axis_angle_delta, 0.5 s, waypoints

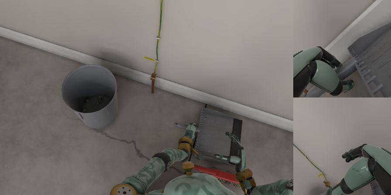R 394 -79 303, 22 97 4, 97 -22 5, 81, tips 13 -10 103, 18 89 104, 3 90 105. L 515 34 35, 48 -5 -87, -87 -10 -48, 11, tips 14 -22 103, 13 -54 104, 6 -39 51. Camera 46 100 1306, 39 15 -91, 35 -94 0

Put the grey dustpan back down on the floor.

right position: 0.0 0.0 0.0; rotation: -0.57 -0.80 -0.18 0.1
left position: -0.8 0.1 1.4; gripper: 3.3; thumb: -0.1 1.5 0.1; index: -0.1 -1.6 0.1; middle: -0.1 0.0 1.5
